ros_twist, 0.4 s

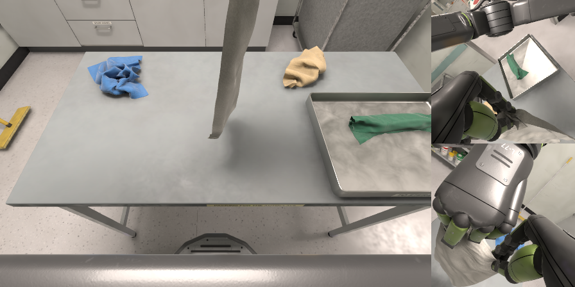R 473 -42 1242, -7 4 -100, -1 100 4, 0, tips 15 34 125, 25 48 125, 7 49 126, -10 43 56, -22 42 51. L 389 -39 1238, 7 -3 -100, -6 100 -3, 0, tips 14 -34 125, 25 -47 125, 7 -49 126, -10 -43 56, -22 -41 51. Base. Head 0 58. Camera 92 0 1326, 53 0 -85, 0 -100 0

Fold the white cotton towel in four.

right_twist: {linear: {x: 0.022, y: -0.104, z: -0.022}, angular: {x: 0.00, y: 0.00, z: 0.00}}
right_gripper: {position: 0.000}
right_thumb: {thumb_x: 0.000, thumb_y: 0.000, thumb_z: 0.000}
right_index: {index_x: 0.000, index_y: 0.000, index_z: 0.000}
right_middle: {middle_x: 0.000, middle_y: 0.000, middle_z: 0.000}
right_ring: {ring_x: 0.000, ring_y: 0.000, ring_z: 0.000}
right_little: {little_x: 0.000, little_y: 0.000, little_z: 0.000}
left_twist: {linear: {x: 0.022, y: -0.107, z: -0.020}, angular: {x: 0.00, y: 0.00, z: 0.00}}
left_gripper: {position: 0.000}
left_thumb: {thumb_x: 0.000, thumb_y: 0.000, thumb_z: 0.000}
left_index: {index_x: 0.000, index_y: 0.000, index_z: 0.000}
left_middle: {middle_x: 0.000, middle_y: 0.000, middle_z: 0.000}
left_ring: {ring_x: 0.000, ring_y: 0.000, ring_z: 0.000}
left_little: {little_x: 0.000, little_y: 0.000, little_z: 0.000}
cmd_vel: {linear: {x: 0.000, y: 0.000}, angular: {z: 0.000}}
head: {pan: 0.00, tilt: 0.00}
